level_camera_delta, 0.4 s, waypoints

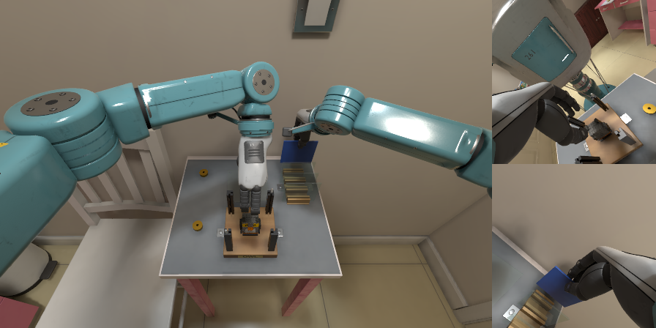R 149 415 452, 0 100 8, 1 -8 100, 0, tips 15 40 124, 23 53 125, 6 53 125. L 7 395 263, 0 100 1, -5 -1 100, 35, tips 15 -22 124, 24 -72 125, 7 -71 125. Base. Head 0 48. Camera 557, 0 74 67, 100 0 0

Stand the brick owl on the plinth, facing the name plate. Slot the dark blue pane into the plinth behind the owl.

R466431464500500502500t502518493i499491496m499492496 L464510549499438500501t500500500i500500500m500500500 E501500
